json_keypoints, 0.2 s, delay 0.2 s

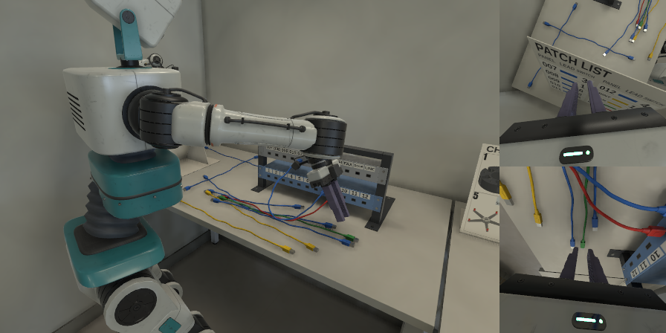R 538 -344 73, 9 -49 -87, 98 18 0, 23. L 414 525 269, 24 -24 -94, -70 -71 0, 23. Base. Camera -152 -754 530, 58 73 -36, 78 -62 0
{"right": {"points": [527.0, -285.3, 176.7, 516.8, -348.0, 72.6, 559.3, -340.1, 72.7]}, "left": {"points": [385.2, 553.7, 381.8, 398.6, 509.4, 268.9, 429.1, 540.4, 268.8]}, "base": [0.0, 0.0, 0.000]}

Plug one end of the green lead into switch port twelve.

{"right": {"points": [529.3, -304.3, 153.5, 520.9, -367.6, 49.4, 564.5, -357.6, 49.5]}}
